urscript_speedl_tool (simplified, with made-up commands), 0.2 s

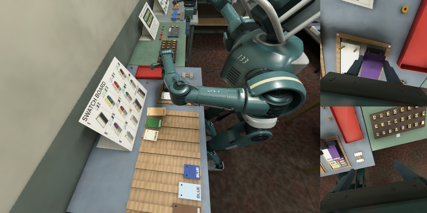R 149 427 950, 0 100 0, 13 0 99, 110. L 9 655 700, 0 100 -1, 13 1 99, 57. Base. Camera 1515, -4 79 61, 100 5 0

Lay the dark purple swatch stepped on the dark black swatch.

right: speedl(in_tool([0.000, 0.000, 0.000, 0.00, 0.00, 0.00]), a=5)
right: rq_move(0)
left: speedl(in_tool([0.011, 0.003, 0.016, 0.00, 0.00, 0.00]), a=5)
left: rq_move(148)
set_base([0.000, 0.000, 0.00])
